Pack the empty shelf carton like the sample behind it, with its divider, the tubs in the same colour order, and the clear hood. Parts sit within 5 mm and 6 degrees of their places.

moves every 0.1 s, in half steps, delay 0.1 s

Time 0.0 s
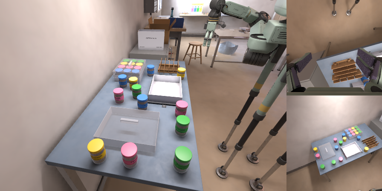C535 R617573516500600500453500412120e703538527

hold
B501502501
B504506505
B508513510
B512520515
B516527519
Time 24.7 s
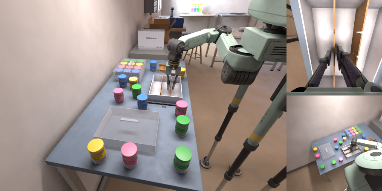C535 R543615438500600500402500518018e621550484

hold
hold
hold
hold
R500484500
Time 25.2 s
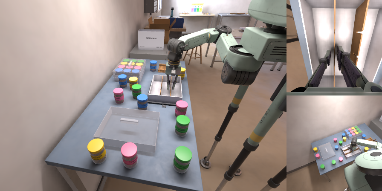C535 R543615438500600500402500518018e621550484

R500464500
R501434502
R503414505
R509418527
R518438551
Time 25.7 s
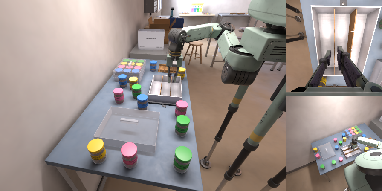C535 R543599440499600500402499518018e624544482

R526466580e557508489
R532490597e563520489
R535502607
R535502609
R535502609e548522487
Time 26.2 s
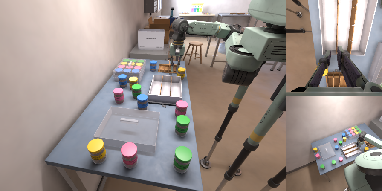C535 R551594464499600499402500518018e639550479

R535502609e546490477
R536502610e537482478
R537502606
R535502607
R536502610
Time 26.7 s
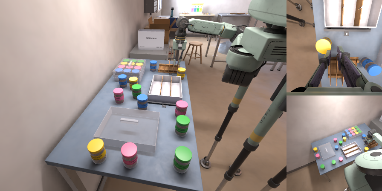C535 R561595492499600499402500518018e648550475

R535502609
R534504605
R528502588
R523502570e492486500
R515500548e495474495
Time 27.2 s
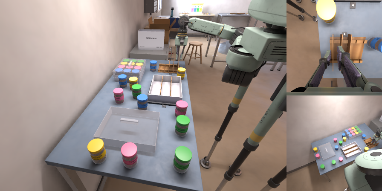C535 R569595516499600499402500518018e648552476

R509500533e495474495
R505500517
R503500510
hold
hold
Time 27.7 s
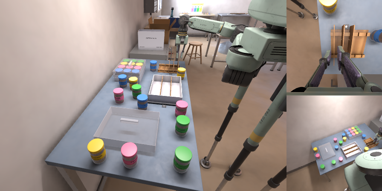C535 R570595521500600500402500518018e647549476

hold
R499514502
R499530504
R500552506
R500564508
R502566506
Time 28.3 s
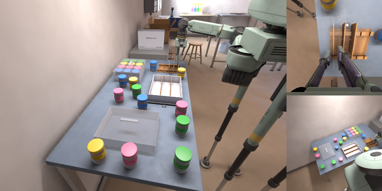C535 R570604522500600500402500518018e648554477

R501556502
R500540500
R500524500
R500514500
hold
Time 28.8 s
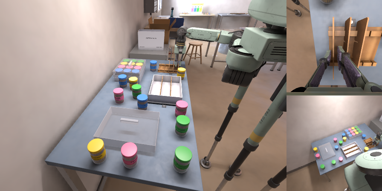C535 R570614523500600500402500518018e648558477

R500502500
R500500500500500500482
hold
hold
hold
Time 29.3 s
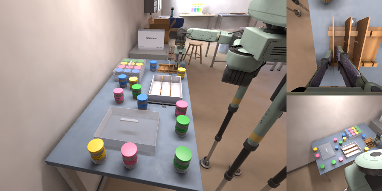C535 R570614523500600500402500518005e648558477

hold
hold
hold
hold
hold
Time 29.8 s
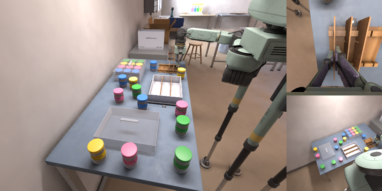C535 R571614523500600500402500518002e648558477

hold
R498482501
R498462501
R498430501
R498408499500502500500
R496406493500512500500
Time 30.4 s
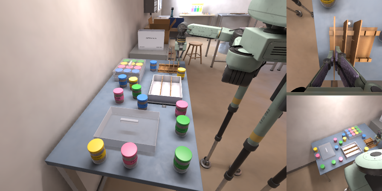C535 R570602523500600500402500518002e647552476

R493420481500524500500
R483450459500532500500
R473476439499538498500
R471494429499540498500
R468500426498540501500
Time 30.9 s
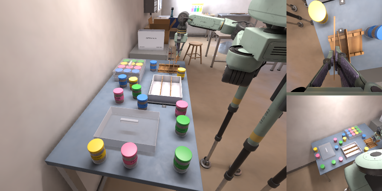C535 R565590511501600501411500545002e646543474

R467504424499540502500
R468504426498538501500
R467504424500540500500
R467504424500540500500e489502507
R469502423498540501500e486506510
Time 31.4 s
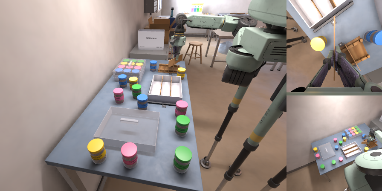C535 R557591492500600501432499574002e645539473

R468504426498540501500e481496507
R468502426498540501500e475496509
R468502426498538501500e474500511
R467502424498540501500e468500513
R467504424500540500500e463504516
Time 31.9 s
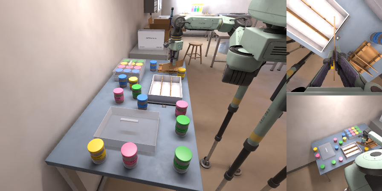C535 R549592472500600500462500592002e638538476

R467504422500542500500e460496513
R467504424500540500500e454498514
R468502426498540501500e450502515
R468502426498538501500e447510518
R471502429498538501500e444510515
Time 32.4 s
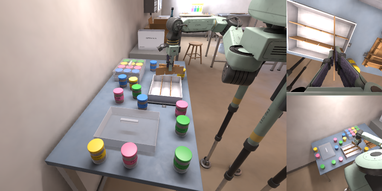C535 R540592452500600500497500600002e626539479

R473502437500534500500e450496507
R479502454500526500500e461492502
R485502467500518500500e472500505
R493502483498510501500e484514509
R498500492e490520509
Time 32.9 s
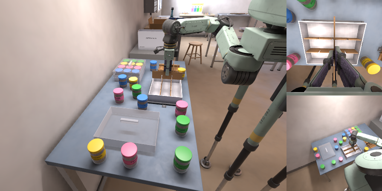C535 R535593441500600500517500598002e616539481

R499500498e495514505
Re497508503
hold
hold
hold
R500512500
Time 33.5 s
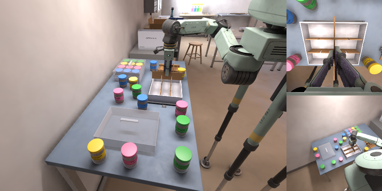C535 R535593441500600500518500598002e615541482

R501524502
R502532501500502500500
R501532502
R500528500
R500528500
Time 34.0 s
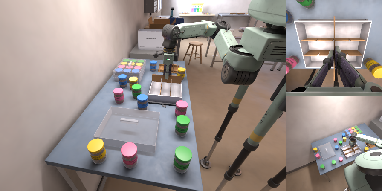C535 R535600441500600500519500598002e615544483

R499526498
R499528496
R498528494
R500528494
R499534496
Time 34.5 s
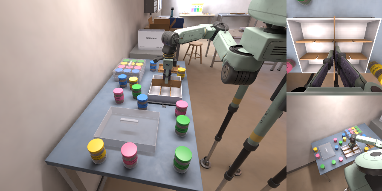C535 R535607440500600500518500598002e614546484

R499538498
R500534500
R500524500
R500514500
hold
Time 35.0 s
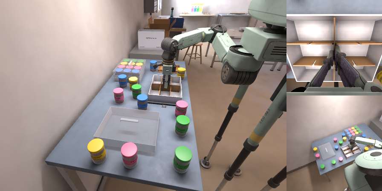C535 R535615440500600500519500598002e613549485

hold
R501502502
hold
hold
R500502500500500500512
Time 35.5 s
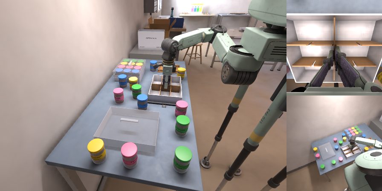C535 R535615440500600500518500598002e614550485

hold
hold
hold
hold
hold
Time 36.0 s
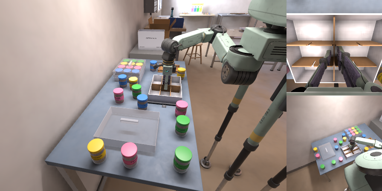C535 R535615440500600500518500598018e614550485

hold
hold
R500482500
R500462500500498500500
R500440500500488500500
R501424504500478500500
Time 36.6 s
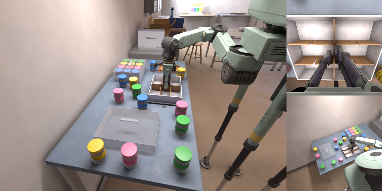C535 R535608440500600500515500599018e614547484

R507424519502470499500
R512434536500464500500
R517460557499460498500
R522484575499458498500
R526498582500460500500e546532500
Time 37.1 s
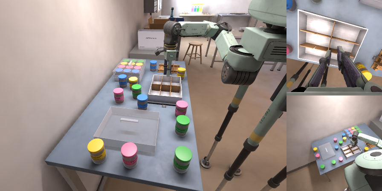C535 R538594449500600500487500599018e622548483

R526500582500460500500e554508492
R526502582502460499500e549504491
R526502582502460499500e542498489
R526502582502460499500e540496487
R526502582502460499500e534498489
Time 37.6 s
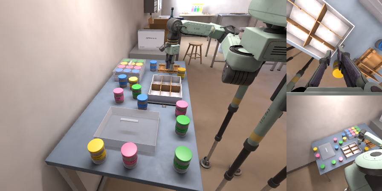C535 R545595470500600499453500588018e634550481

R526502580500458500500e530490488
R526502580500460500500e526490489
R526500582502460499500
R526500582502460499500
R526502580502458499500e510512499
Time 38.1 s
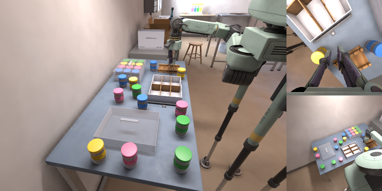C535 R552595491500600500425500566018e640551479

R526502580500458500500e509490494
R526500582500460500500e505488495
R524500581502462501500
R523502577502462501500
R523502569502464499500
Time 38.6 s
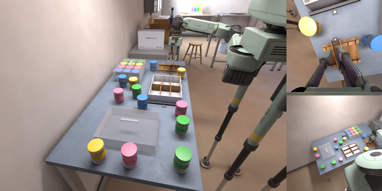C535 R558595512500600499407500536018e640551479

R516502552502474499500
R511500534502482499500
R505500519502490499500
hold
R501500502500498500500
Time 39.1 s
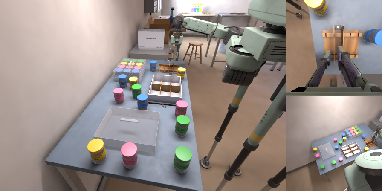C535 R562595522500600500402500518018e639553480

hold
hold
hold
R499514502
R499530504
R500550506
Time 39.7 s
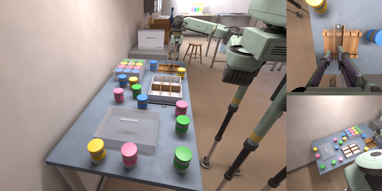C535 R562597523500600500402500518018e639554480

R500562506500498500500
R499564504
R501556502
R500540500
R500526500
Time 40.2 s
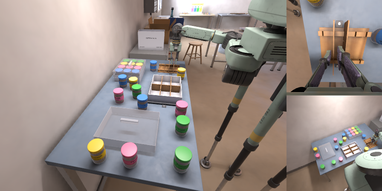C535 R561612524500600500401500517018e640561481

R500512500
R500506500
hold
hold
R500500500500500500482
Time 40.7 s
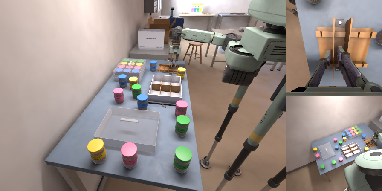C535 R561614524500600500401500517018e641562481

hold
hold
hold
hold
hold
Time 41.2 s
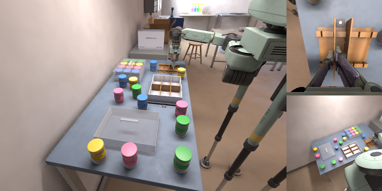C535 R562614524500600500402500517002e641562481

hold
hold
hold
hold
R498482501
R498460501
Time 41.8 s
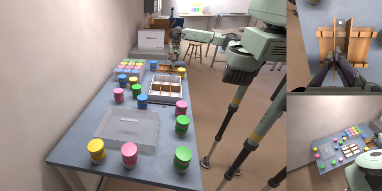C535 R562613524500600500402501517002e641562481

R498428501
R498404499501502502500
R497402488500512500500
R493422475499524498500
R484452448499534498500
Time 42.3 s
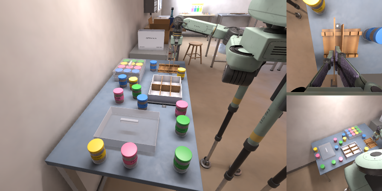C535 R561592521500600500403500525002e639551480

R478480425500538500500
R474496412500540500500
R473502408498540501500
R473504408498540501500
R473504408498540501500
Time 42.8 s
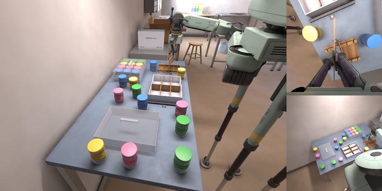C535 R554590500500600501418500557002e640545477

R473504406498542501500
R474504410498540501500
R473504408498540501500
R474502410498540501500e480484501
R472502410498540501500e473494507
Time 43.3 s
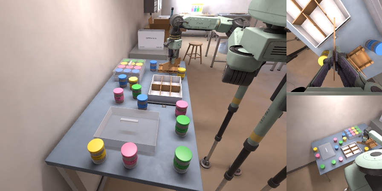C535 R547591476500600500443500582002e637539476

R471504408498542501500e467496509
R473504408500540500500e459506515
R474502410500540500500e454502514
R474502410498540501500e446508516
R474502410498540501500e441500512
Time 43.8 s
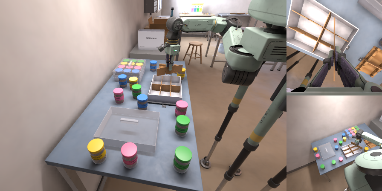C535 R540592452500600501476500597002e626539480

R474504410498540501500e433508514
R472504410500542500500e430496508
R473504416500538500500e425504508
R478502427498532501500e434500501
R486500446498524501500e451504501
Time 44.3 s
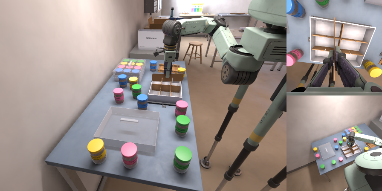C535 R534593430500600500509499600002e607539481

R491500465498516501500e467504501
R495500481498510501500e476514504
R496500493e485518506
R498500499e491514505
hold
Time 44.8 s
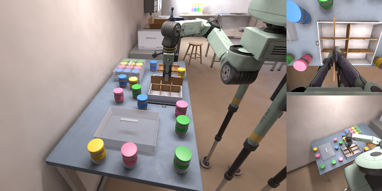C535 R532593425500600499518501598002e602542482

R500500500
hold
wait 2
R500516500
R499532498
R499540498
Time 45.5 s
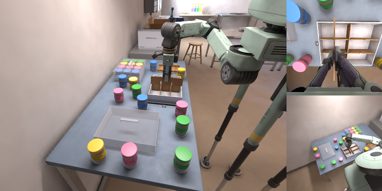C535 R532596425500600499518500598002e601543483

R501540498
R502544499
R500546500
R500552500500502500500
R500552500
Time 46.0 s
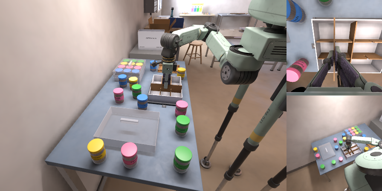C535 R532608425500600500518500598002e600547484

R500544500
R500532500
R500518500
R500508500
hold
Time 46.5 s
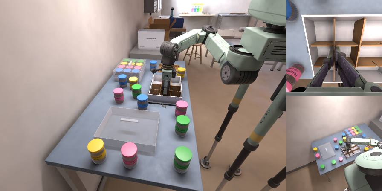C535 R532615425500600500518500598002e600550485

hold
R501504502500500500512
hold
hold
hold
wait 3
